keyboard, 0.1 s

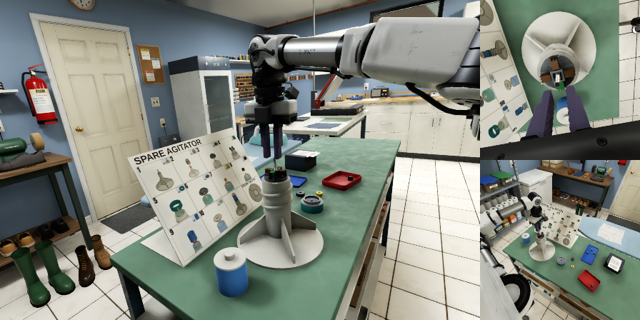R 64 154 549, -1 100 0, 82 0 -57, 18. Base. Camera 403, -3 29 96, 100 9 0

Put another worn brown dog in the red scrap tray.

> d5 f1 w8
